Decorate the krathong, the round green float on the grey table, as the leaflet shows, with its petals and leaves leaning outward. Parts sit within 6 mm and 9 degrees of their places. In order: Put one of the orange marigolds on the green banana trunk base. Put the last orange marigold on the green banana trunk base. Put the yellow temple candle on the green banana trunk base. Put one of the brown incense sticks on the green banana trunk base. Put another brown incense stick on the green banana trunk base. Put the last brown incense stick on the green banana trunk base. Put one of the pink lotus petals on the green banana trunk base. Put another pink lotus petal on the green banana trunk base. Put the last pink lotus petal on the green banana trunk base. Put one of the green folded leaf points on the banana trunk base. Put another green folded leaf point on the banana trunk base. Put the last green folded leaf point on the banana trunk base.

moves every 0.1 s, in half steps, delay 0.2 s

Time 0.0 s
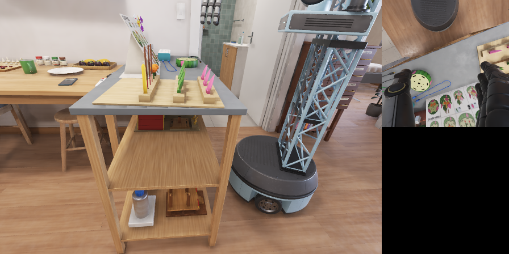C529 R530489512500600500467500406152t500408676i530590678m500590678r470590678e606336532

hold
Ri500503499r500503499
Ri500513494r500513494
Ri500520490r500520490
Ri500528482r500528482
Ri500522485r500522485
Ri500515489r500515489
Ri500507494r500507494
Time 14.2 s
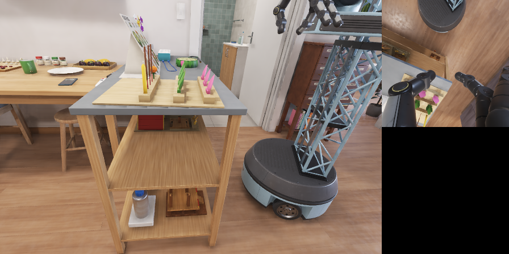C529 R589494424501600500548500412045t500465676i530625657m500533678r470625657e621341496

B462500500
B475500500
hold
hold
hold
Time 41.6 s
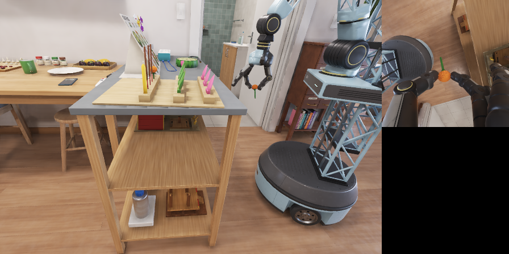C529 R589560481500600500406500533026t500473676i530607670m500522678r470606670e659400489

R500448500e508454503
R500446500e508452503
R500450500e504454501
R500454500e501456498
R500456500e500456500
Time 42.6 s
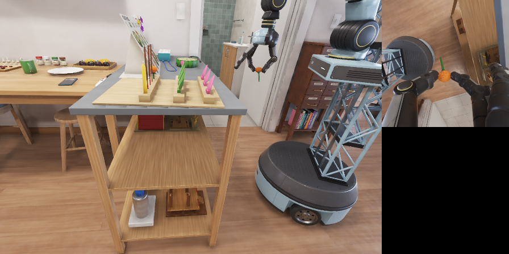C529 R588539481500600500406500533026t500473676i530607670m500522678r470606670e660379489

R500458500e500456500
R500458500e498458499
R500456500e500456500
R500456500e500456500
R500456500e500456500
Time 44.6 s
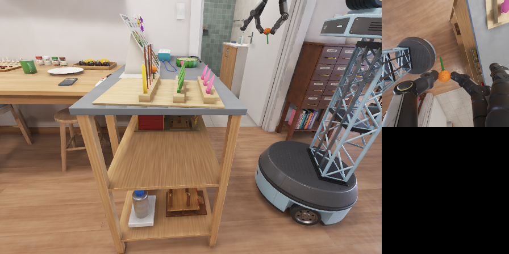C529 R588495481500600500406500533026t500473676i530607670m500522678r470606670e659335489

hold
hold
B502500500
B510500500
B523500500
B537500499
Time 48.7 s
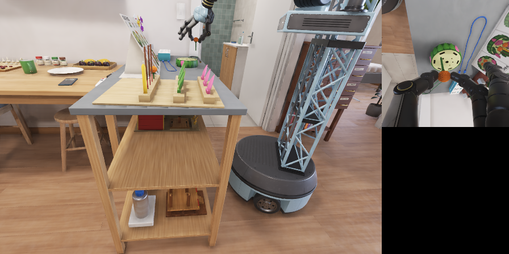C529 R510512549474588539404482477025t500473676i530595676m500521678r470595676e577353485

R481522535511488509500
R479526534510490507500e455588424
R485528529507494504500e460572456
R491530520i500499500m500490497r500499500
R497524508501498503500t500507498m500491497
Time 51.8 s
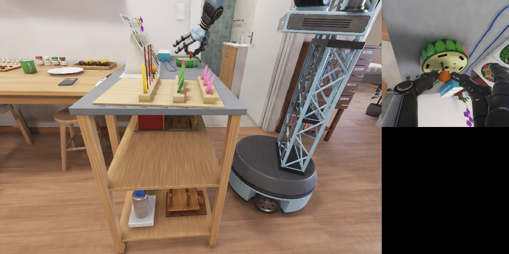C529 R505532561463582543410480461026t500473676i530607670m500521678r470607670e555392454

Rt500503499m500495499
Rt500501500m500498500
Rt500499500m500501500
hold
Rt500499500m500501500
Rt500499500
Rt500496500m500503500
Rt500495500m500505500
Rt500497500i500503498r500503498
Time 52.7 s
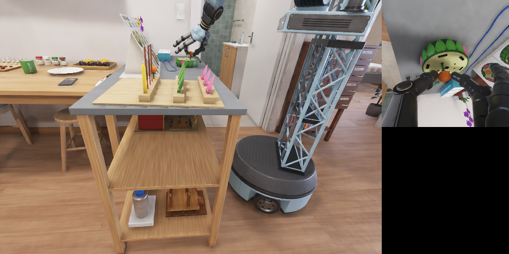C529 R505533561463582543410480461029t500471677i530607670m500523678r470607670e555392454

Rt500500499i500510493r500510493
R500498500i500512492r500512492
R504488498i500511492r500513491
R508476491t500501500i500508494
R515456481i500506495r500505495e537452496
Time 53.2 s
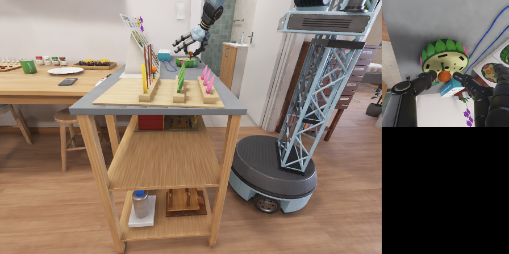C529 R505533561463582543410480461036t500468676i530614665m500528678r470614665e555392454

R518444466t500499500i500505496m500502500r500503498e555434494
R518444437e573426484
R514454408
R508468385
R501478373
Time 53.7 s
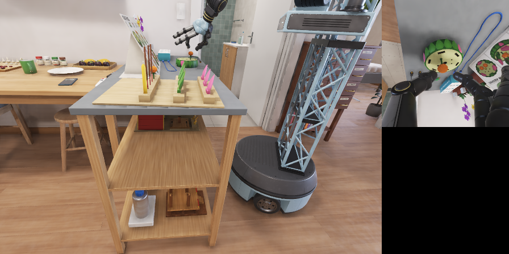C529 R508522553462582543410480461038t500468676i530624657m500529678r470624657e566380452

R492486369496502495500
R483490371493502493500
R474492377486502488500e515432582
R469494378483502486500e494444595
R463496379480502484500e479458596
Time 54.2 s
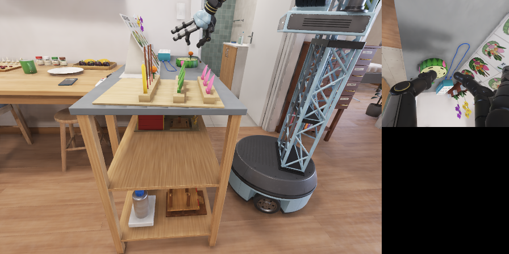C529 R507516522465584542410481462039t500468676i530625657m500530678r470624657e584365451

R458498380478502483500e466478586
R452500378476502482500e456494576
R445502381475502483500e447508565
R440506385477502484500e438522552
R434508386477502484500e433534542
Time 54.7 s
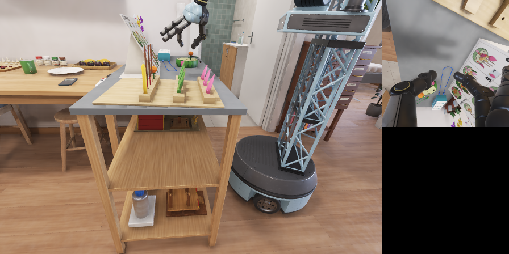C529 R497516490477593529407487466039t500468676i530625657m500530678r470624657e580357469

R429510390477502484500
R424512394477504484500
R422514402477504484500
R422516409477502487500
R429518426482502491500
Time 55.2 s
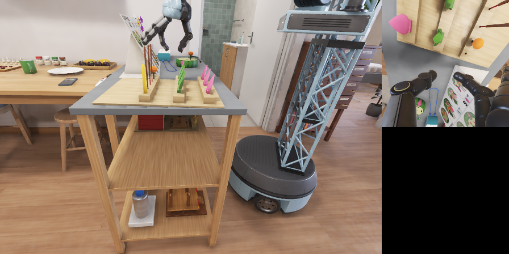C529 R481517461490599512405494470039t500468676i530625657m500530678r470624657e564366477

R443516445489502495500
R457518464
R470518477494500501500
R483516489
R494512498
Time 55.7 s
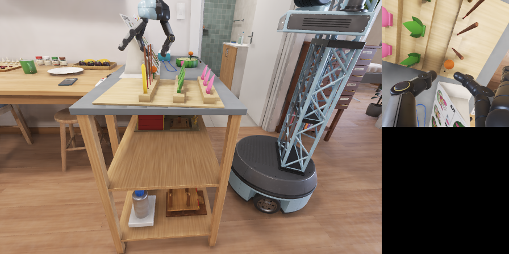C529 R465521443499600501404499472039t500468676i530625657m500530678r470624657e550382477

hold
R502502501
R499502502
hold
hold
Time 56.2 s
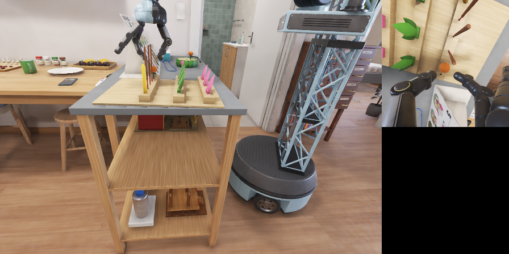C529 R463523442498600499404498472039t500468676i530625657m500530678r470624657e548384477

hold
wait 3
R501498503
hold
hold
R500500500
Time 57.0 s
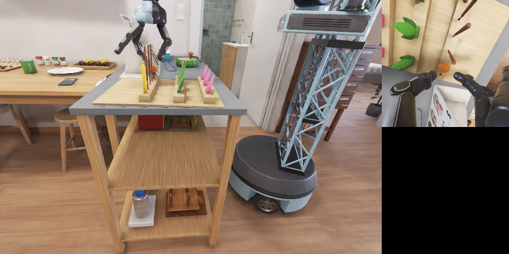C529 R462524442498600499404498472039t500468676i530625657m500530678r470624657e548385477

hold
R500504500
R500514500502500501500
R501526498
R501536498
R500542500
R501540503
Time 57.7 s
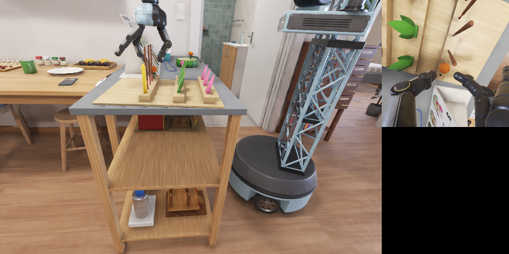C529 R462526442498600500404498472039t500468676i530625657m500530678r470624657e548386477

R500532500t500503500m500496500
R502522501t500505500m500494500
R500510500t500505500
Rt500505500m500494500
Rt500505500m500494500
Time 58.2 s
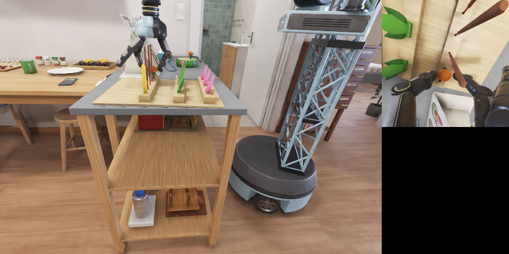C529 R462535442498600500404498472034t500470676i530625657m500527678r470624657e545391475

Rt500505500m500494500
Rt500502499m500496498
R502496501t500507497i500495504m500488495r500496504
R502486501t500511496i500493506m500481492r500493506
R500472500t500513495i500493506m500479492r500493506
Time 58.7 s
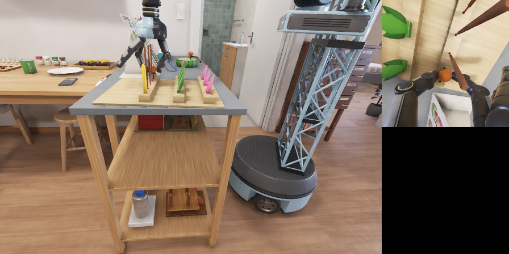C529 R462536442498600500404498472025t500474676i530625657m500523679r470624657e545392475

R500458500t500513495i500492506r500492506
R504448505i500492506r500492506
R510438514t500513496i500492506r500492506
R522432532i500492505r500492505
R541434557i500492505r500492505
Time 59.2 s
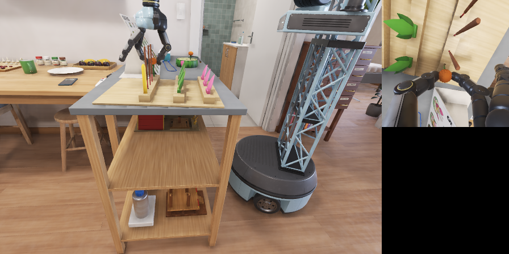C529 R463526442497600500404497472022t500475675i530613666m500521678r470613666e547387476

R556438581501498498500i500492505r500493504
R562444597i500492505r500493504
R561452603i500492504r500494503
R557460608499498497500
R555462612r500496502
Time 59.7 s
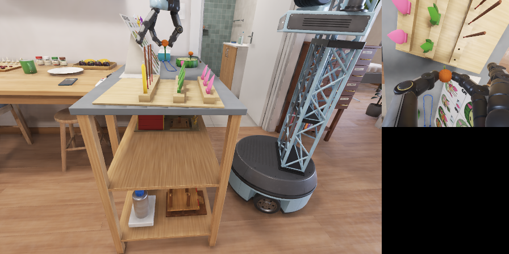C529 R475511460497600500404497471023t500475675i530602673m500521678r470602673e558368487

R552466617501498498500i500497501r500496502
R547470616501498498500
R545474617
R540476621499498497500
R537480624
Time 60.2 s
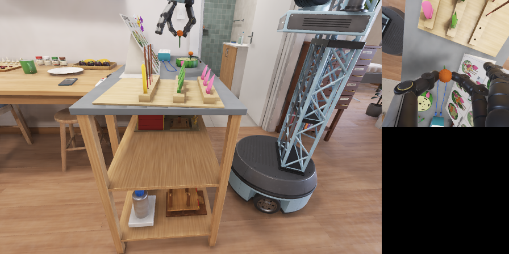C529 R488503485497600499405497469023t500475675i530596676m500521678r470597676e571354503

R533484626501498498500
R531488627
R526492626501498498500
R523498627501498498500
R518504628501498498500
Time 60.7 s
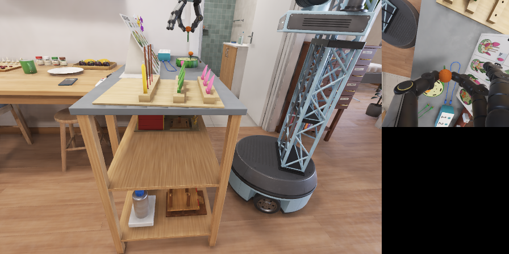C529 R498498516497600499405497468023t500475675i530595676m500521678r470596676e580347518

R513510627e501508549
R509520627500498500500e490516551
R506534624
R501548616501498498500
R497564602
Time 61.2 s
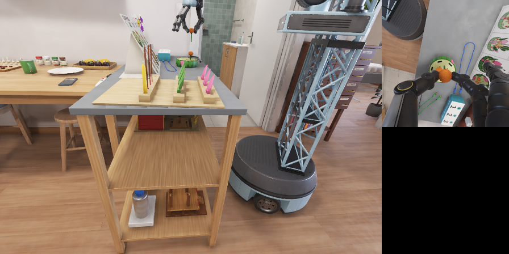C529 R503501552498600499406498466023t500475675i530595676m500521678r470596676e582347532

R495572576
R496570545
R498560521
R499546504
R500532500
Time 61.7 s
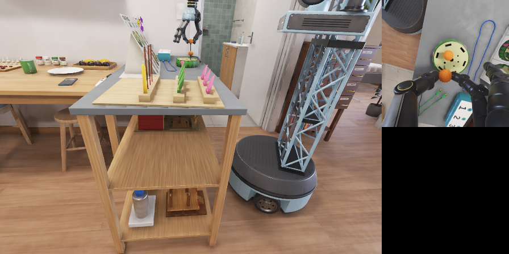C529 R503517572499600499406499465023t500475675i530595676m500521678r470596676e573358547

R500516500
R500508500
R500504500
hold
R501502498
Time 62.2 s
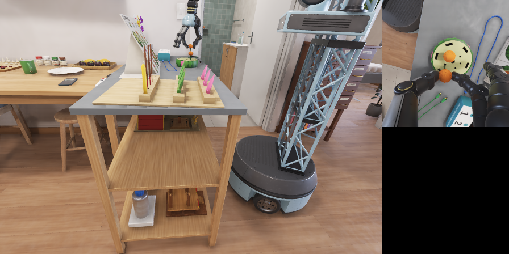C529 R503523572499600499406499465023t500475675i530595676m500521678r470596676e568362549

hold
hold
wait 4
R501504503498498503500
R501508503497498508500
R502512504
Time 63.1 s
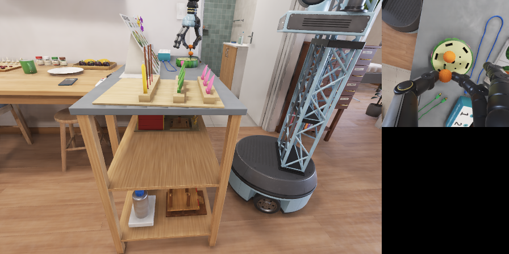C529 R503523572499600499406499465023t500475675i530595676m500521678r470596676e568362549

R500512500
R499514497
R500516500
R502516501
R500518500
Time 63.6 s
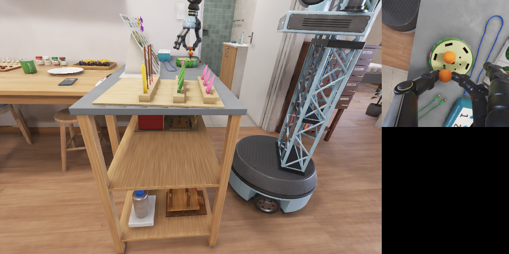C529 R503526572496600498407495464023t500475675i530595676m500521678r470596676e568363551

R500520500
R500518500
R500514500
R500508500
hold
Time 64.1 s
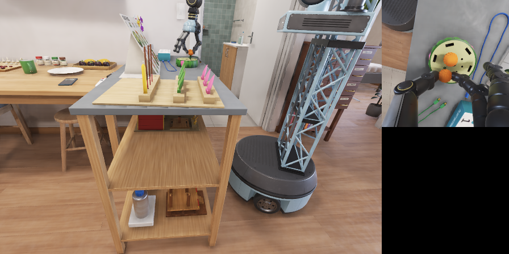C529 R503531572496600498407495464023t500475675i530595676m500521678r470596676e566366553

hold
hold
Rt500507498m500490497r500499500
Rt500499500m500499500r500499500
Rm500501500r500501500
Rt500499500r500501500
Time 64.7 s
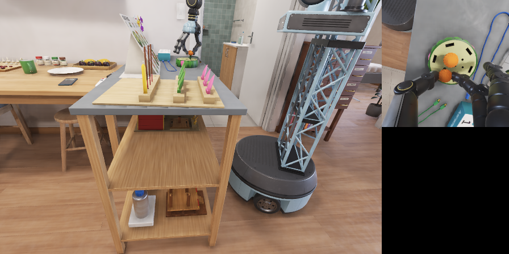C529 R503532573495600498407495464023t500475675i530595676m500521678r470595676e565367553

Rt500499500
Rm500500499
Rt500496500m500504500
Rt500495500
Rt500496500i500502499m500504500r500502499
Rt500499500i500515492m500503500r500514492
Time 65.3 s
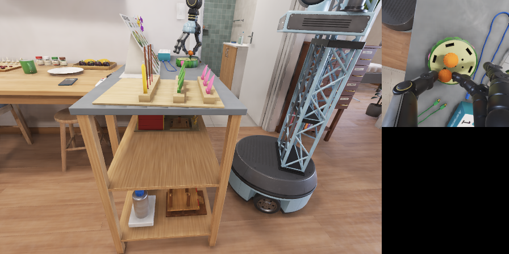C529 R503532572495600498407495464028t500472676i530595676m500524678r470597676e565367553

R500494500i500517491r500521487
R500482500i500516490r500520487
R498468492t500503500i500519486m500496500r500517487
R495460475t500505500i500514489
R490458447500502500500m500495500
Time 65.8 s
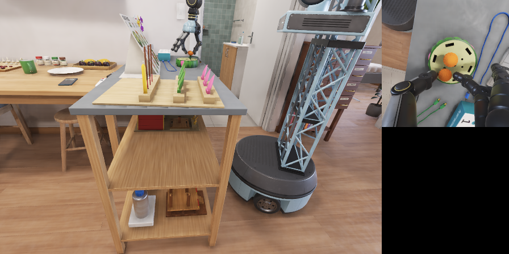C529 R503531572495600498407495464036t500469676i530611668m500528678r470615665e566366552

R484458417500504500500t500505500m500495500
R479458392500508500500t500501500m500499500
R476458378498512499500t500504499i500498502m500494498r500498501
R475458372498516499500t500501500i500501500m500499500r500501500
R474460374500518500500t500502499i500500501m500497499
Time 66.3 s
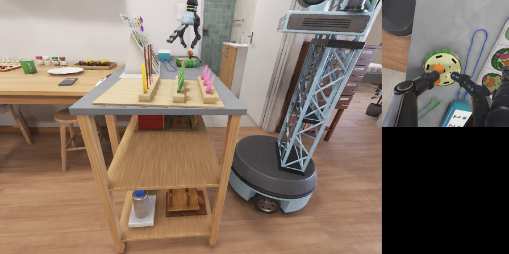C529 R500521560495600498406495466025t500474676i530624657m500522678r470624657e569359541

R475462372500520500500t500506498i500496503m500491497r500497503
R474464370500520500500t500511496i500493506m500484494r500493506
R473466371500520500500i500492506m500485495
R476468371499520497500t500496502i500504497m500507503r500503497
R474468370500520500500t500493503m500514505r500506495
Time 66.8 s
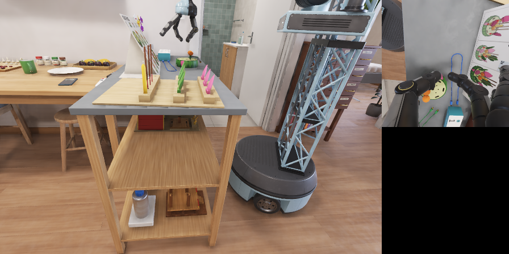C529 R492510524494600499402494483010t500480674i530621660m500513675r470621660e571354519

R474470370500520500500
R474472370500520500500
R474474370500520500500m500502501
R474476370500520500500
R475478368500520500500
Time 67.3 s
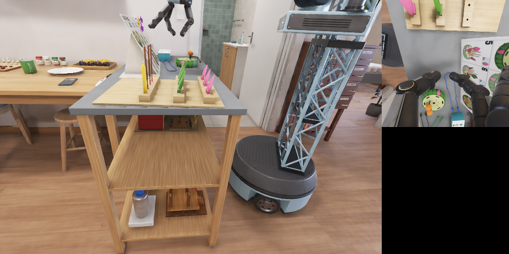C529 R485502491495600500400495502020t500478675i530625657m500520677r470625657e572354499

R474480367499518502500
R474482367499518502500e496528423
R474484370500520500500
R475488368500520500500
R473492368499520502500
